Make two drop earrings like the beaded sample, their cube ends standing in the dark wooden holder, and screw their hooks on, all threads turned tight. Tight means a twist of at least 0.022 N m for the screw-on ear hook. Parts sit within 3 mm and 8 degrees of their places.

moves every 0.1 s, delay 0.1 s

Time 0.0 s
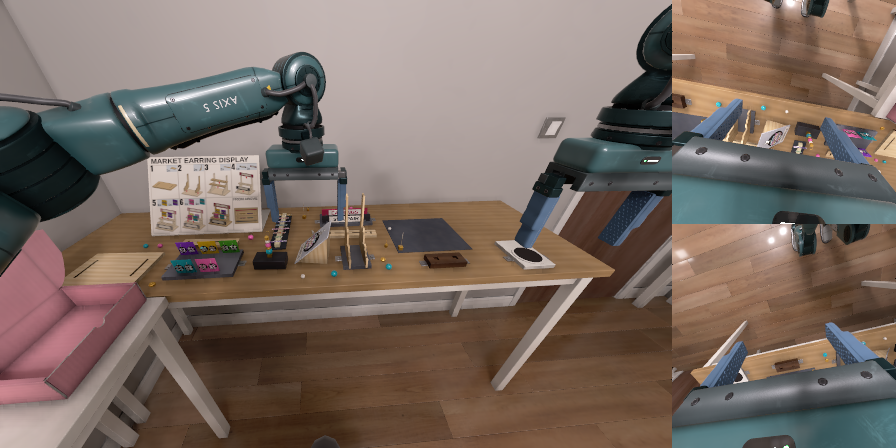C530 R578545308500600499400500495110e617496244 L487554338500600499400500496110e427516296

hold
R500497500 L500497500
R500490500e500491500 L500490500e500491500
R500482500e500482500 L500482500e500482500
R500478500e500478500 L500478500e500478500
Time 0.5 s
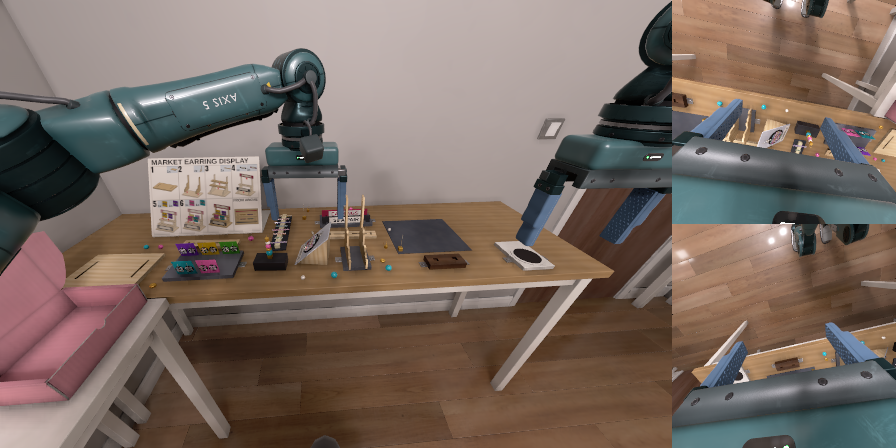C531 R577542310500600499400500496110e616495246 L487551341500600499400500497110e426515300

R500478500e500479500 L500479500e500479500
R500482500e501480500 L500482500e499480500
R500490500e501487500 L500490500e499487500
hold
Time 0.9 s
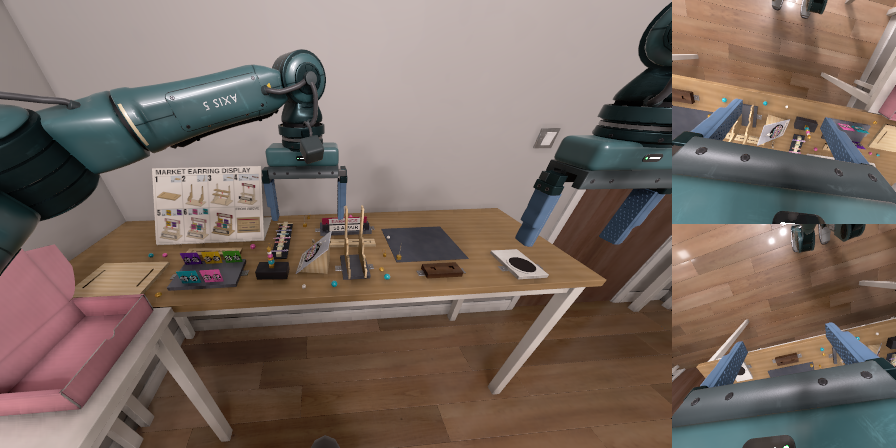C531 R577545310500600499400500496110e615497246 L487554342500600499400500497110e426517301

hold
R500500500
hold
hold
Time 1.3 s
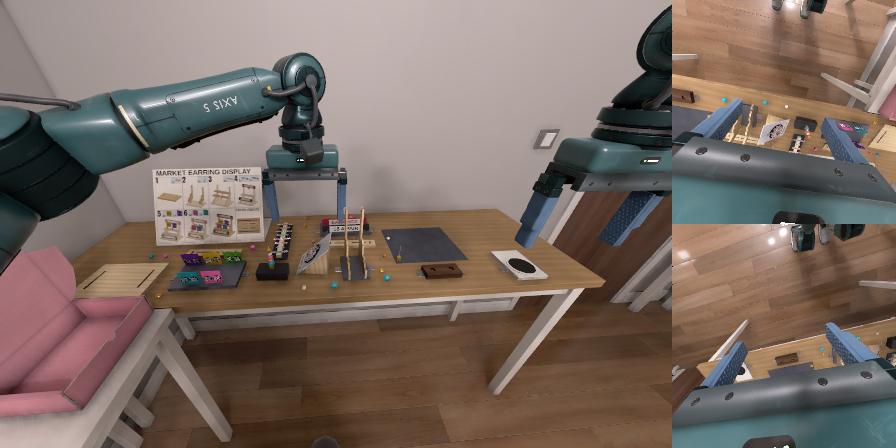C531 R575543309500600499400500495110e613494246 L485552341500600499400500497110e424514299

R501500500
R503500500500501500500
R508501500501504501500
R513502499502506502500
R518503498502508502500e508508489
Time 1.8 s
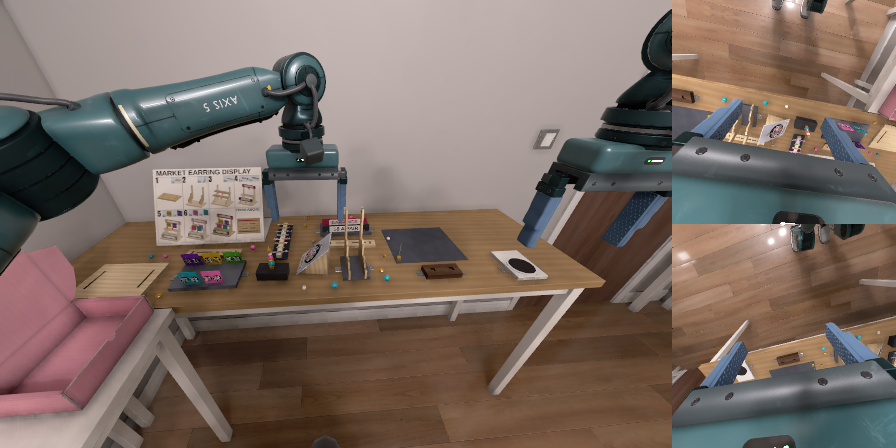C531 R576543309499600500400499498110e614495245 L485552341500600499400500497110e424514299

R522505498501510502500e508509487
R524507497501511503500e511514486
R526510497502513504500e514519485
R527514496502514505500e515523485
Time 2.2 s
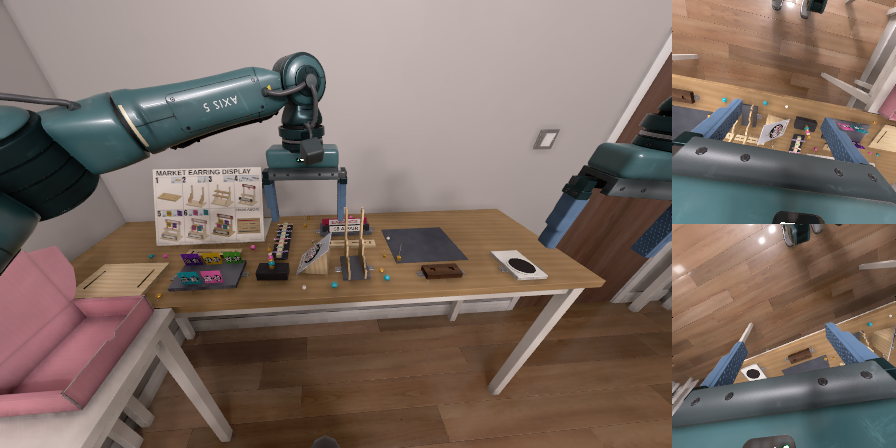C531 R584545309496600502401496510110e619500239 L485552341500600499400500497110e424514299

R526518496501514506500e515527486
R524522496500513506500
R520526498499513506500
R514530500498512507500e512534496
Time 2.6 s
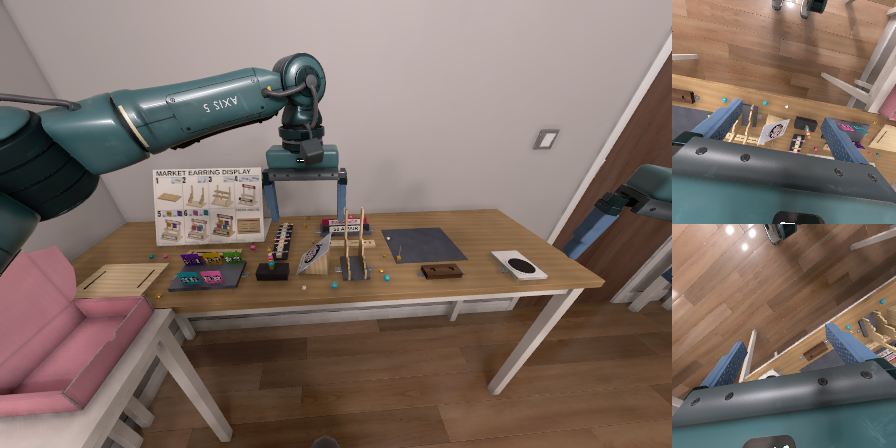C531 R597553307487599506406486532110e626512233 L485552341500600499400500497110e424514299

R507533502498510507500e511538502
R500535505497508507500e510541506
R494535507496506506500e507538512
R487534510496504505500e505535516
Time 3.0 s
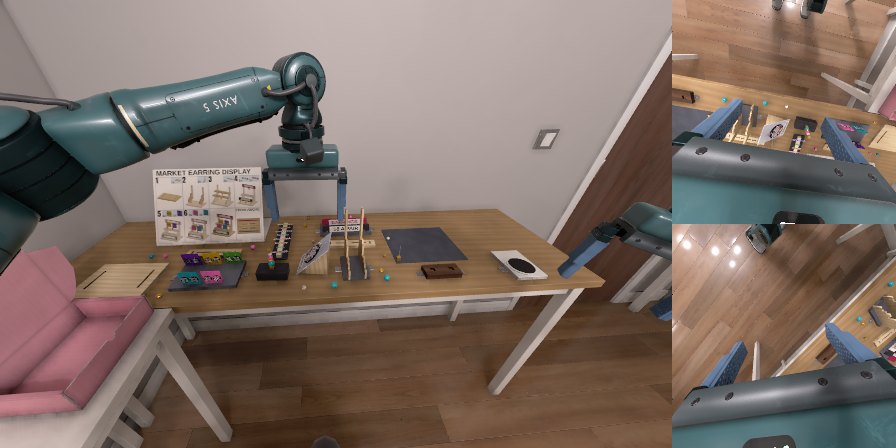C531 R600567308477597506415477547110e631529233 L485552341500600499400500497110e424514299

R480532513496502504500e501533522
R475529516496501502500e499530528
R472526516497499500500e496524530 Le499498499
R470522517498498498500e495517530
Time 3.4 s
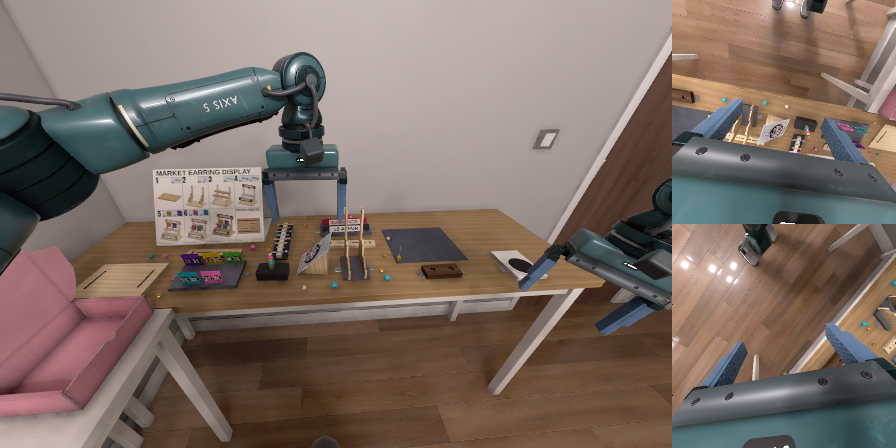C531 R592581314471596501418475552110e631543243 L485552341500600499400500497110e424513299

R469517517498497496500e492512534
R470514516498496495500e490508534
R473510515500495494500e489502532
R475507514501495493500e488498531
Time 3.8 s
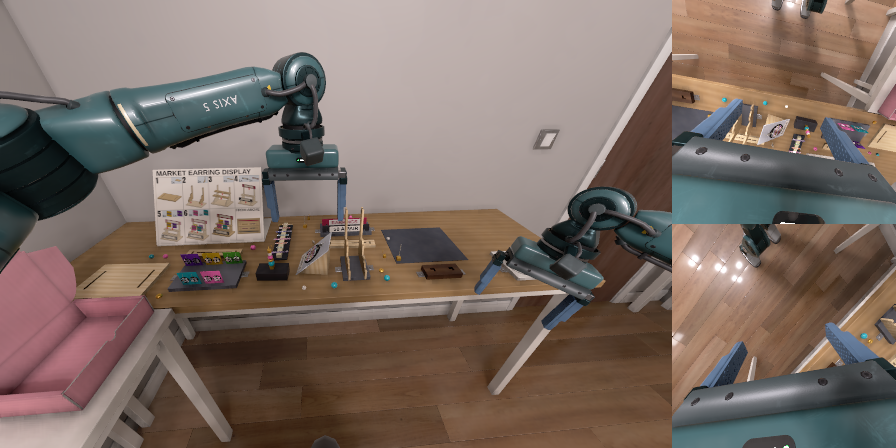C531 R579589321477597496415481549110e628549258 L485552341500600499400500497110e424513299

R478504513501496492500e489495527
R481503511502497492500e488493525
R485501510502497493500e489492521
R488500508502497493500e490492518
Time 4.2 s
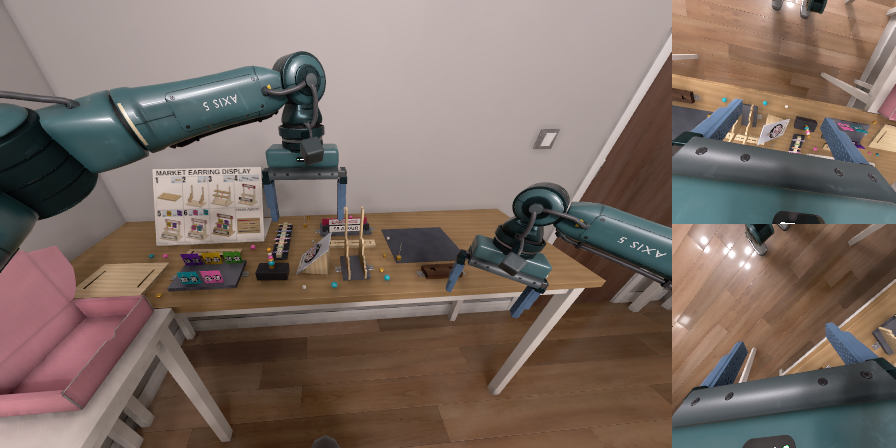C531 R570591326489599497410491544110e622547270 L485552341500600499400500497110e424513299

R491500507502498494500e492491514
R493499506502498495500e494493510
R496499504502499497500e495496507
R498500502501500498500e498497504
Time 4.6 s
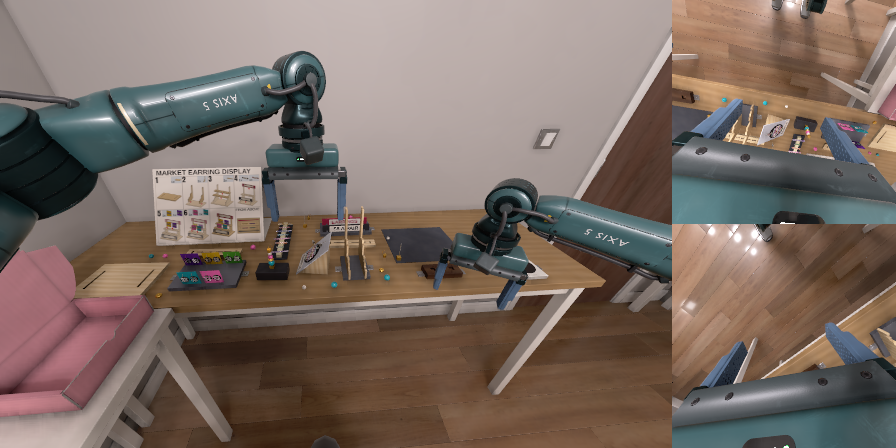C531 R565591330498600499408499540110e619543277 L485552341500600499400500497110e424513299

hold
hold
hold
hold
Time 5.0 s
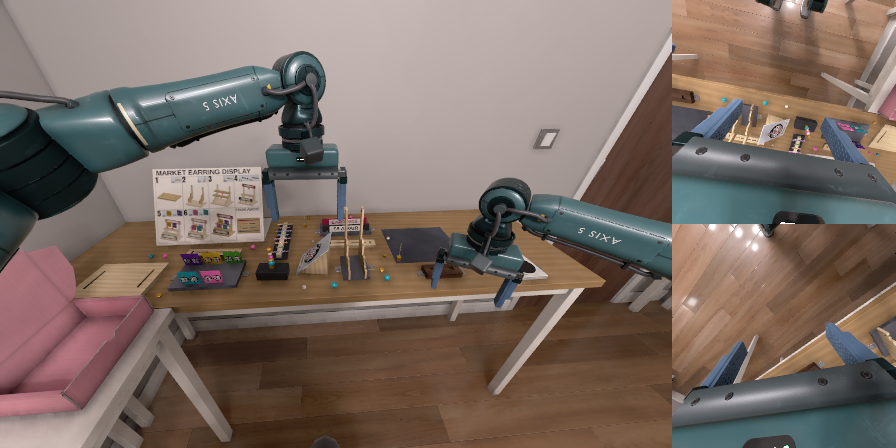C531 R565591330500600500408500540110e618543277 L485552341500600499400500497110e424513299

B502499501
B510497505
B522493510
R500501502 B534489516
B544485520
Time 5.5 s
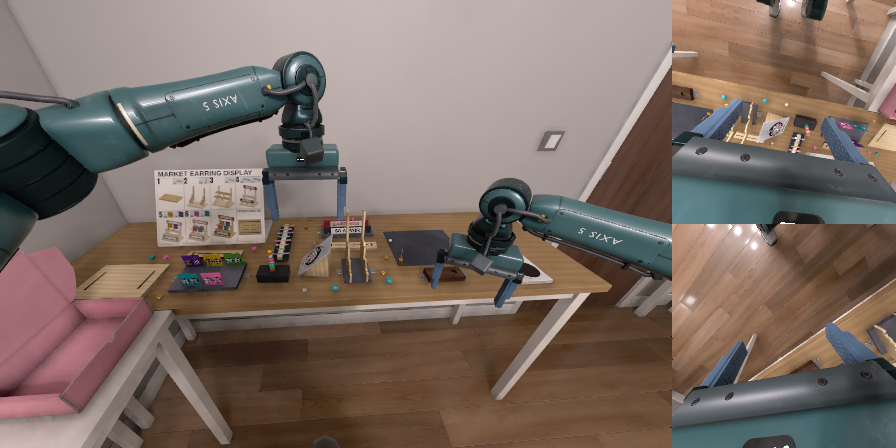C531 R565591331500600500408500540110e618543281 L485552341500600500400500497110e424513301

B551483524
B557481527
B559481528
B559481527
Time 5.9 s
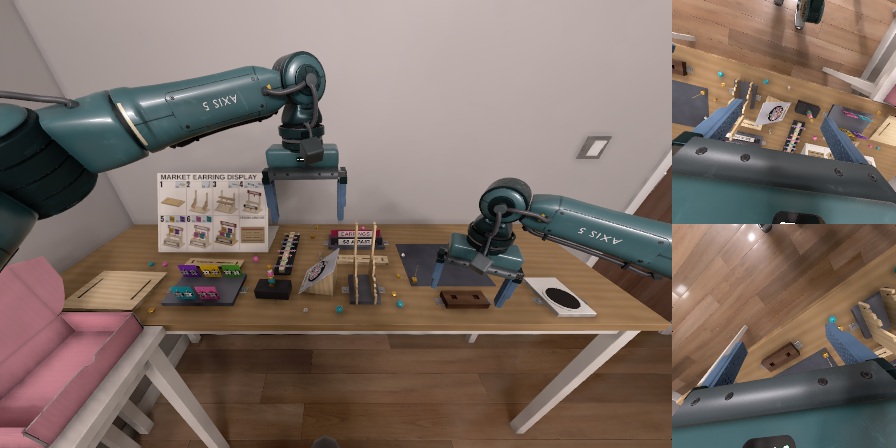C531 R567591336500600500408500539110e621543284 L487552346500600500400500496110e426514304

B557482527
B552483525
B545485521
B536488517
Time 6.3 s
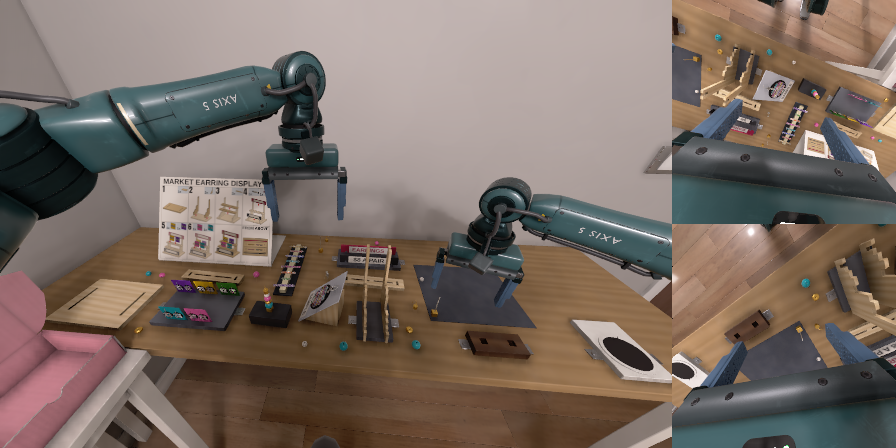C531 R568594332500600500408500540110e622546280 L488555342500600499400500496110e427516300

B524492512
B513496506
hold
hold
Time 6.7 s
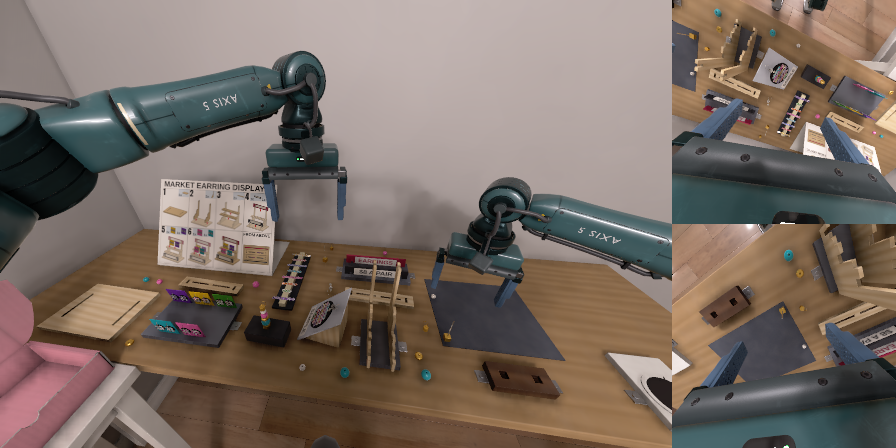C531 R570591333500600500409500540110e623543280 L490552343500600499400500497110e429513302

hold
hold
hold
hold
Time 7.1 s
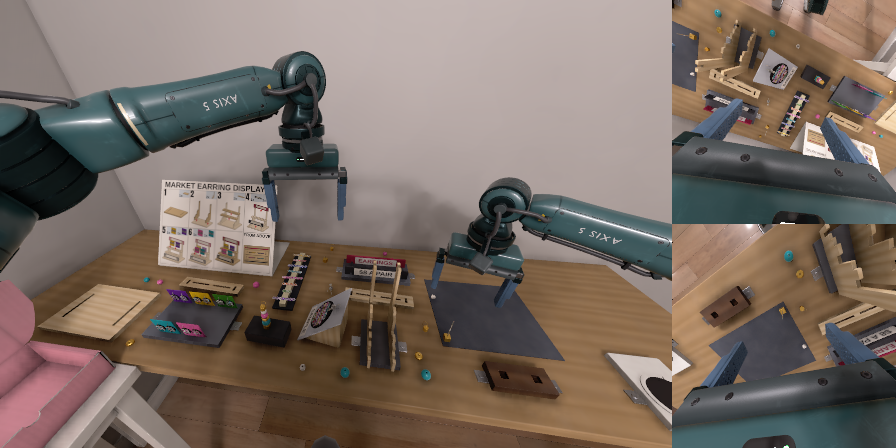C531 R570591333500600500409500540110e623543280 L490552343500600499400500497110e429513302

hold
R500503500500495500460
R501507500500489500460
R502512499500485500460
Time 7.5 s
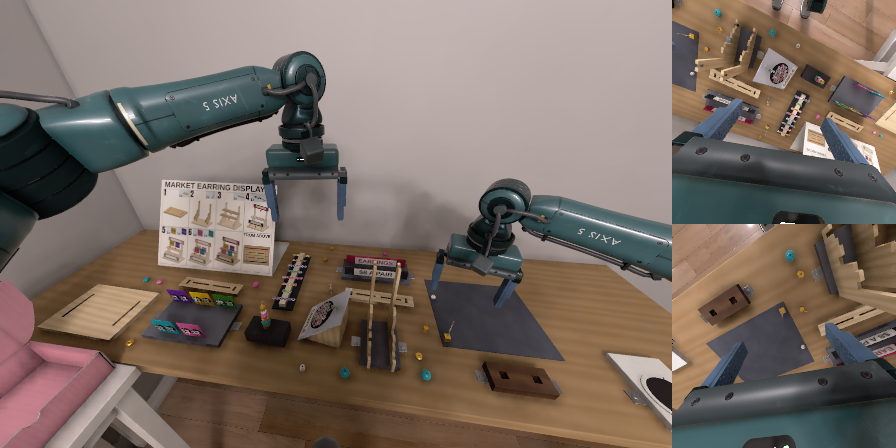C531 R570592333500600500407500538109e623543280 L490552343500600499400500497110e429513302

R502516499500484500460
R501521500500487500460
R501525500500492500460
R500527500500497500460
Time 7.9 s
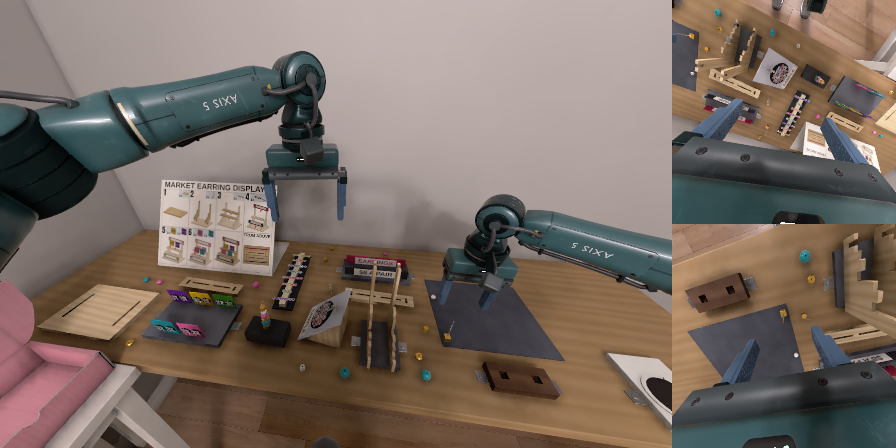C531 R571599333500600500401500517073e623545279 L490552343500600499400500497110e429513302

R501526499500499500464
R500519499
R500511500
R500505500
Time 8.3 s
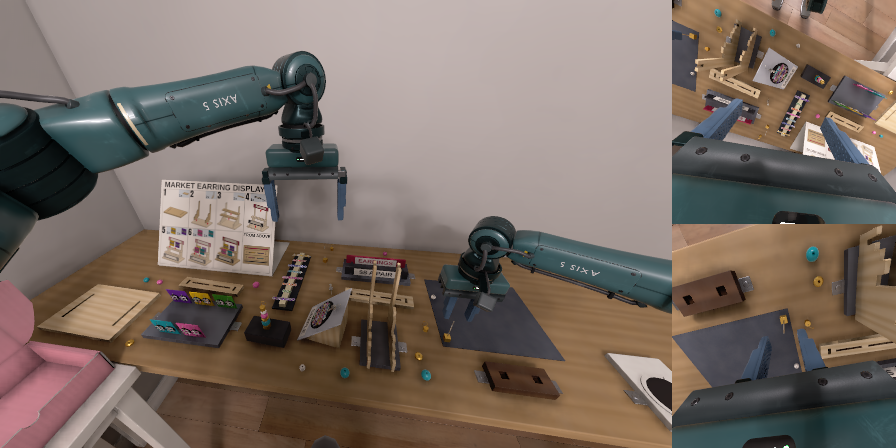C531 R571610333500600500401500514033e623549279 L490552343500600499400500497110e429513302

hold
hold
R500504500
R500509501
R500518501500501499500
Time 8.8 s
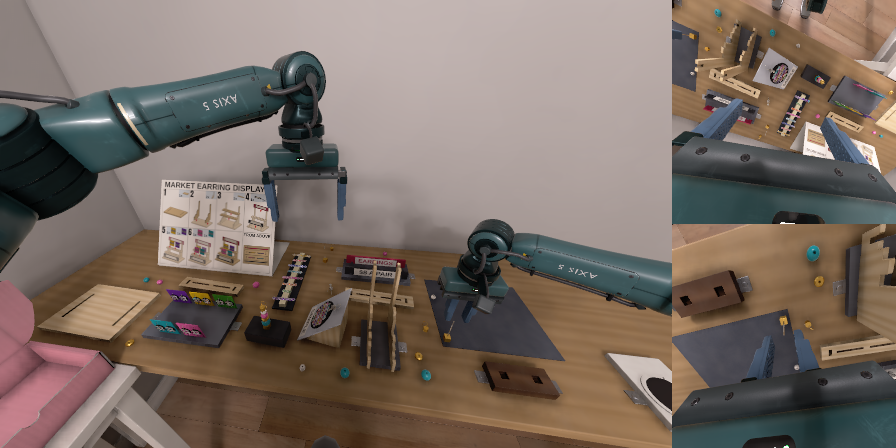C531 R571611333500600500401500514028e623550279 L490552343500600499400500497110e429513302

R500525500
R500526500500501500500
R501524500
R501521500
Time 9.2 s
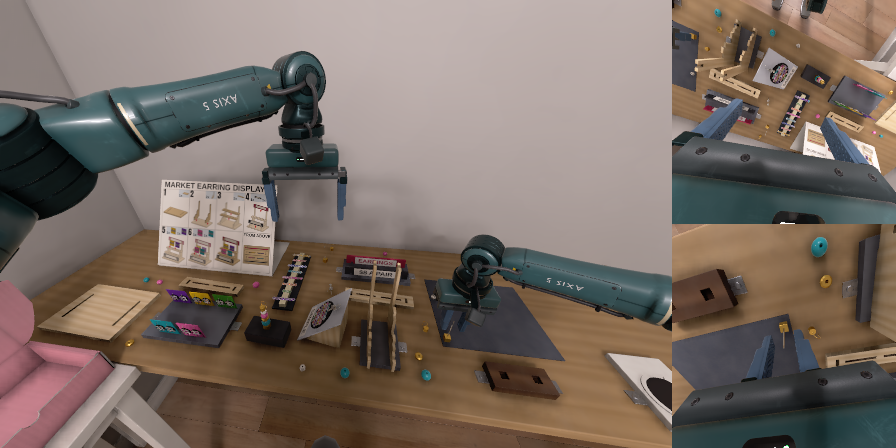C531 R571619333500600500401500515028e622553280 L490552343500600499400500497110e429513302

R500518499
R500513500
R500508500
R500504500
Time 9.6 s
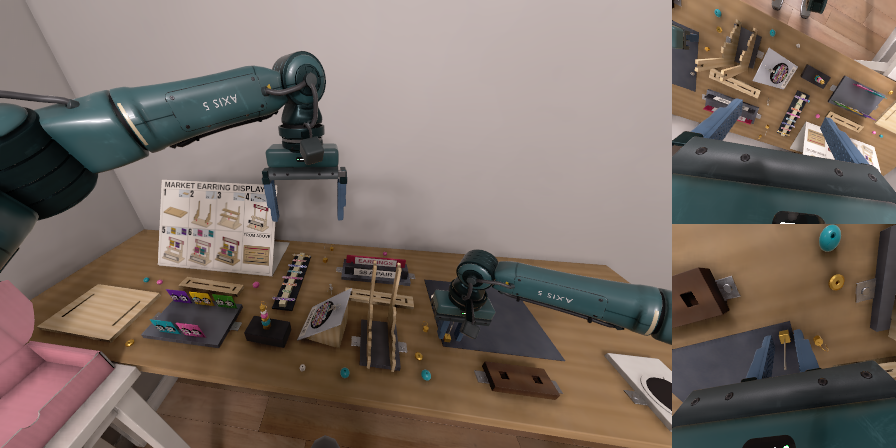C531 R571628333500600500401500516028e621556280 L490552343500600499400500497110e429513302

hold
hold
hold
R499500500500500500480
hold
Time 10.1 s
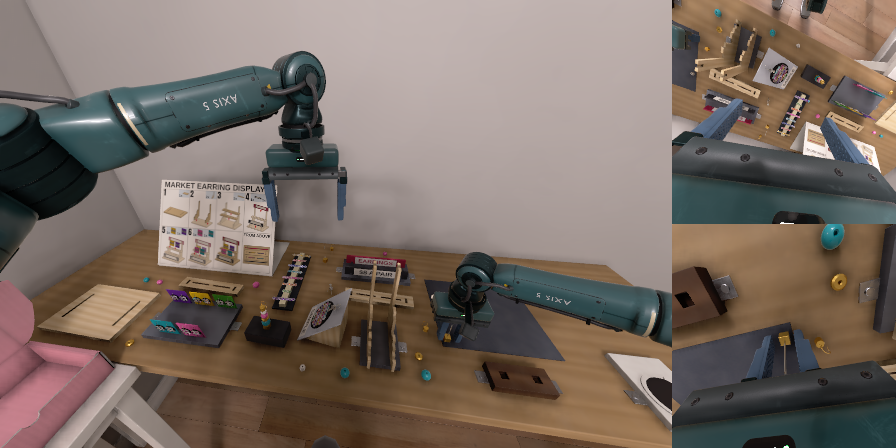C531 R571630333500600500401500516028e621556280 L490552343500600499400500497110e429513302

R500500500
hold
hold
R500500500500500500495
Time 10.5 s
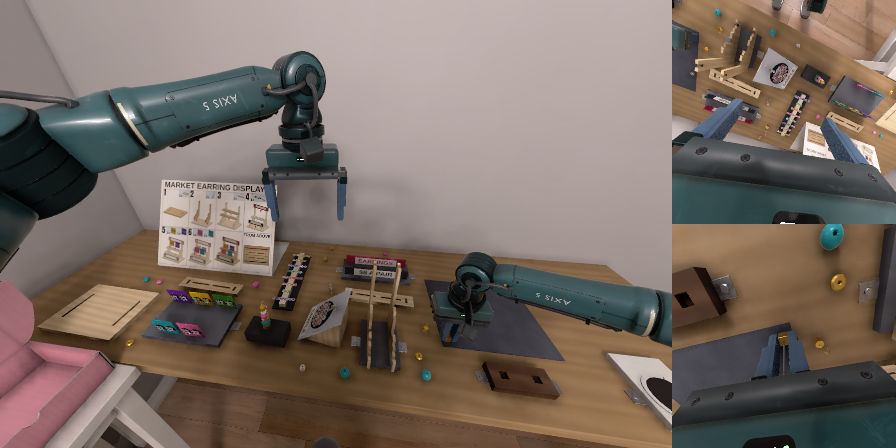C531 R571630333500600500401500516013e621556280 L490552343500600499400500497110e429513302

R500497500
R500492500
R500484500e502490500
R500474500
R504467498
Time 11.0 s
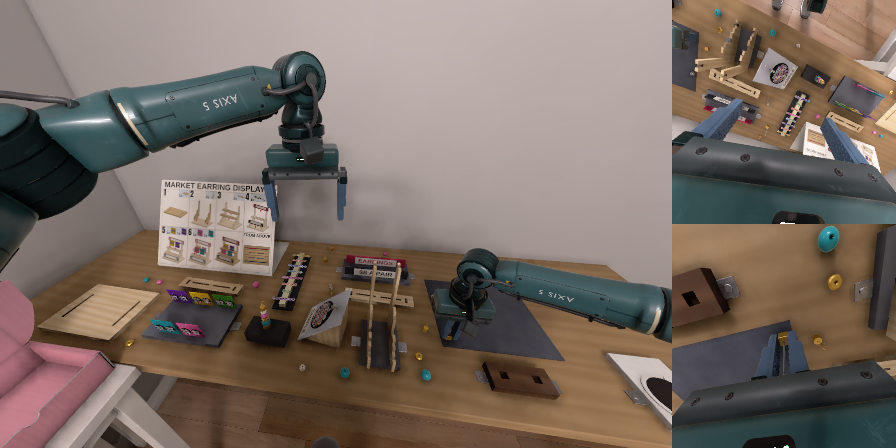C531 R571626333500600500401500515013e622554280 L490552343500600499400500497110e429513302

R510464493
R518470487
R527479482
R534489477500499500500
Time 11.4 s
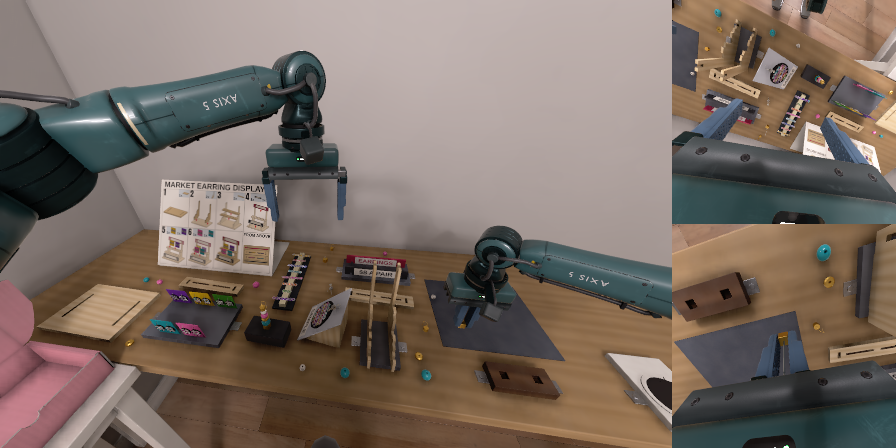C531 R575612330500600500401500515013e626549275 L490552343500600499400500497110e429513302

R539497474
R541502472499499500500
R541503472499499500500
R537506475500499500500
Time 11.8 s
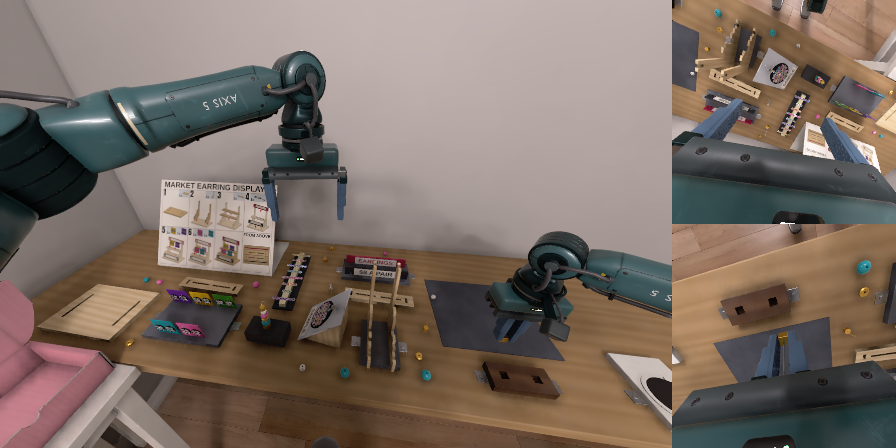C531 R592609319500600500401500514013e634546257 L490552343500600499400500497110e429513302

R531512478500499499500
R523517484
R514520491
R507518496
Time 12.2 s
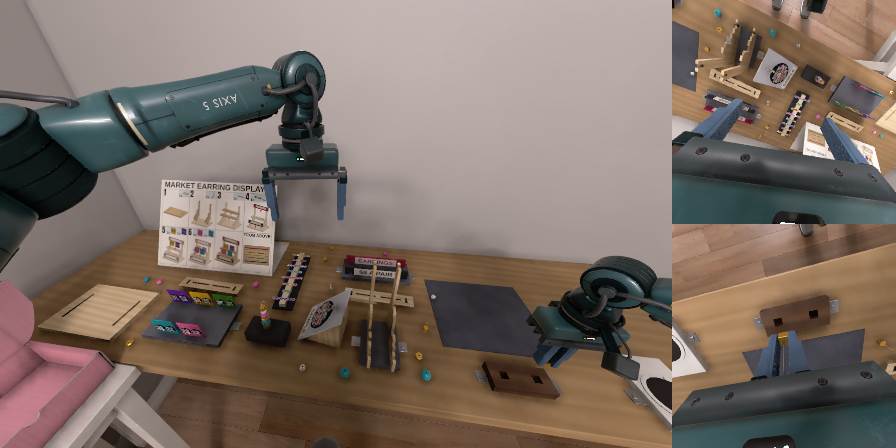C531 R604613310500600500401500513013e636544243 L490552343500600499400500497110e429513302

R502514498
R500507500
R500503500
hold
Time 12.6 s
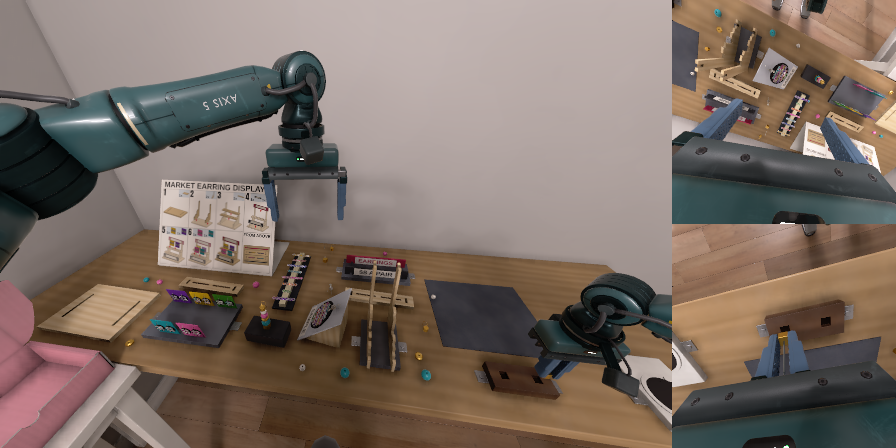C531 R607620308500600500401500513013e636544242 L490552343500600499400500497110e429513302

hold
hold
R499504501
R499508501
R499509501
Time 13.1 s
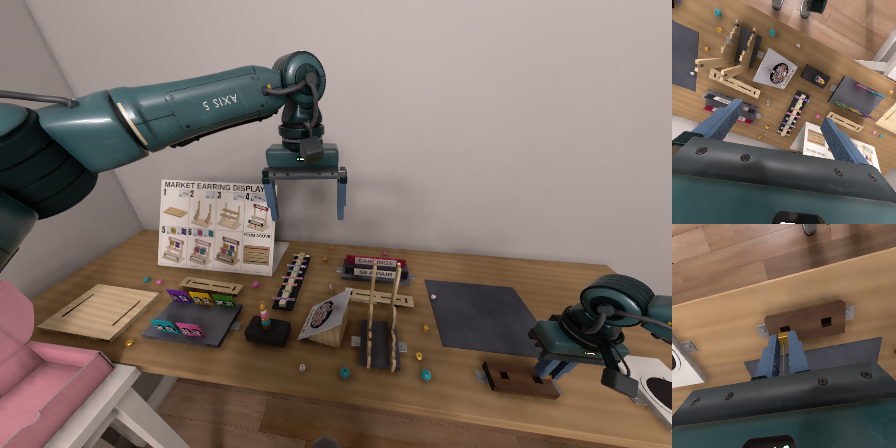C531 R607621308500600500401500513013e636544243 L490552343500600499400500497110e429513302

R499508500
R499505500
hold
hold
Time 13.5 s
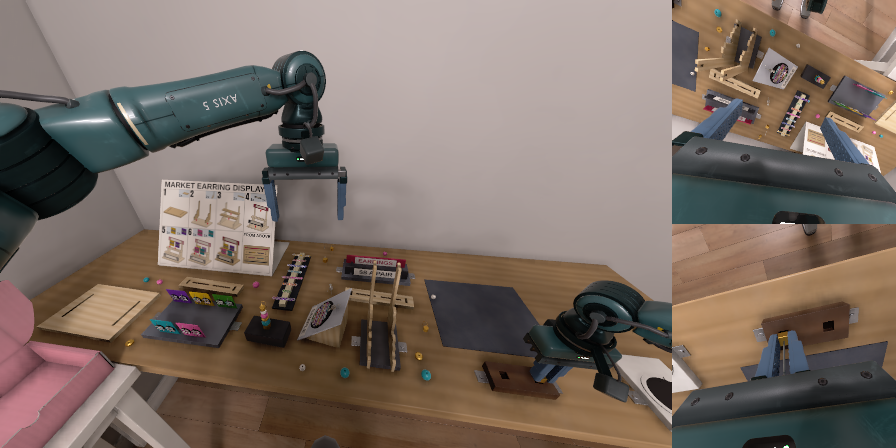C531 R606624308500600500401500513013e636545244 L490552343500600499400500497110e429513302

hold
R500500500
R500501500
R500503500
R500504500
R500504500
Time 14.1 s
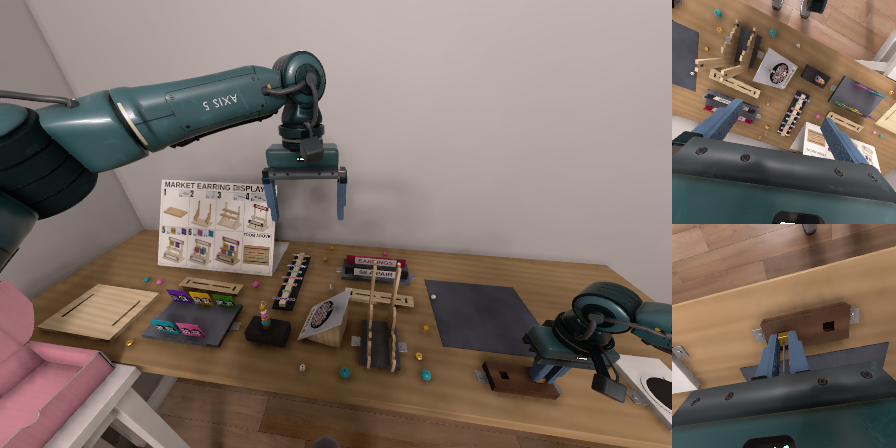C531 R606625308500600500401500513013e636545244 L490552343500600499400500497110e429513302

R500504500
R500504500
R500504500
hold
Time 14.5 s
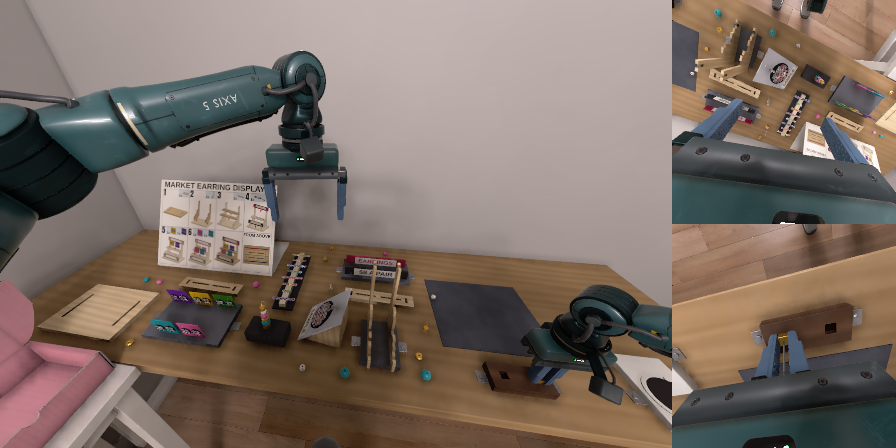C531 R606626308500600500401500513013e636545245 L490552343500600499400500497110e429513302

R500501500
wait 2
R500501500500500501513
hold
R500500500500500500500
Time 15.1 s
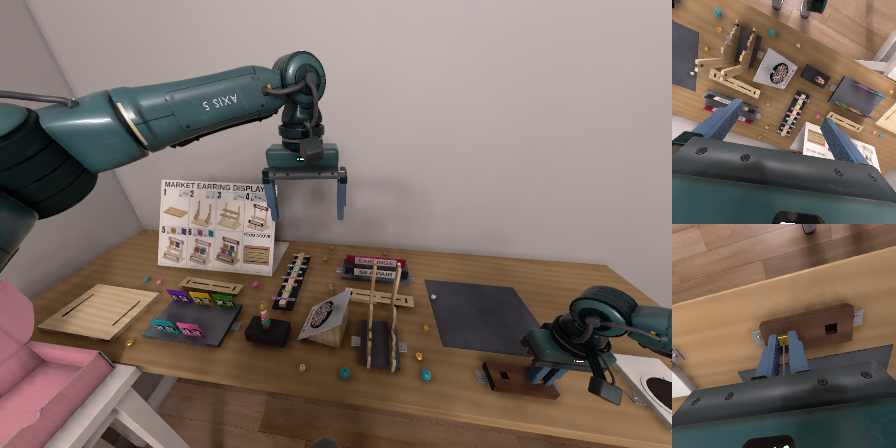C531 R606627309500600500401500513018e636545245 L490552343500600499400500497110e429513302

hold
R500497500
R500492500
R500482500
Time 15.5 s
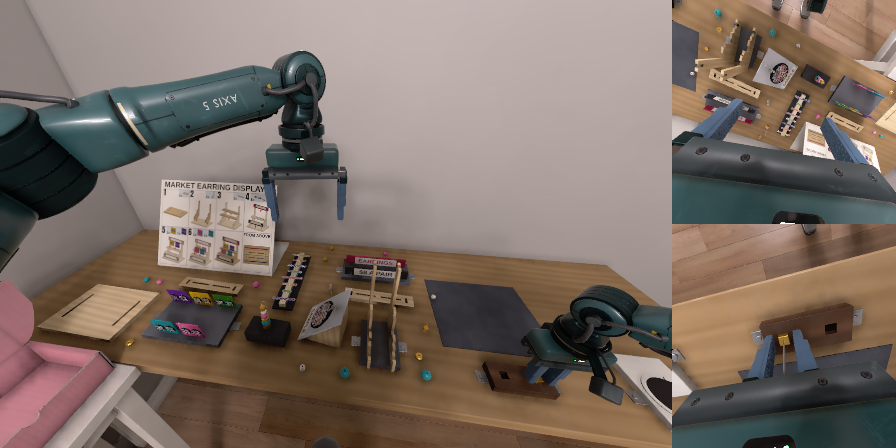C531 R606626308500600500401500513026e636545245 L490552343500600499400500497110e429513302

R500470500
R499465500
R497466500
R489473501500500500507
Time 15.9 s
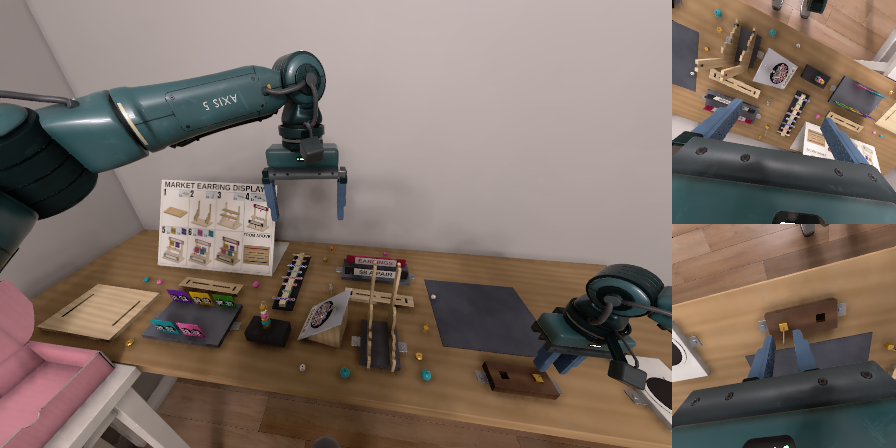C531 R606614308500600500401500513026e636543242 L490552343500600499400500497110e429513302

R478483501501500500500
R467493502502499500500
R456499502502499500500
R448502501502499500500
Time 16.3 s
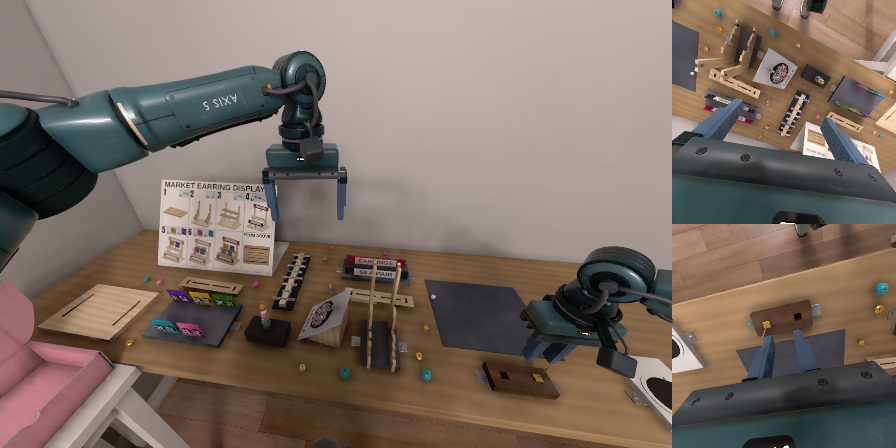C531 R595607309500600502401500512032e636544244 L490552343500600499400500497110e429513302

R446503501502499500500e493505538
R446503501503498500500
R446502502503498500500
R446503501502499501500
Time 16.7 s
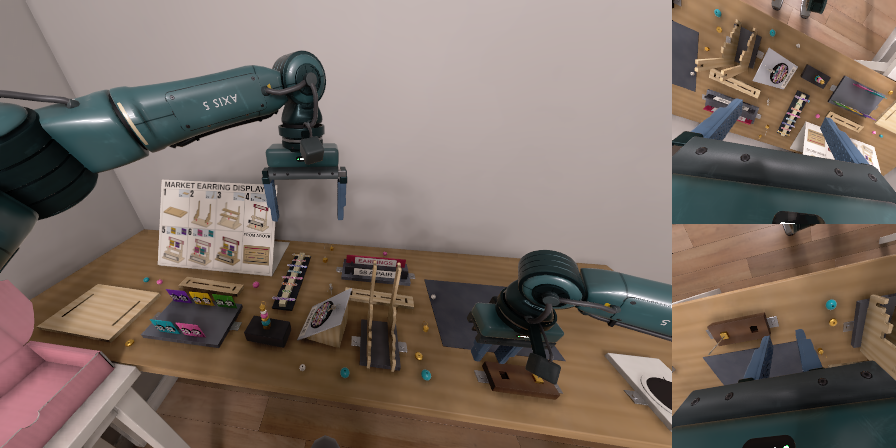C531 R571608309501600506400501510033e633546260 L490552343500600499400500497110e429513302

R447503501502499501500
R446502501503499500500
R446502501503499500500
R446503501502498501500e459507544
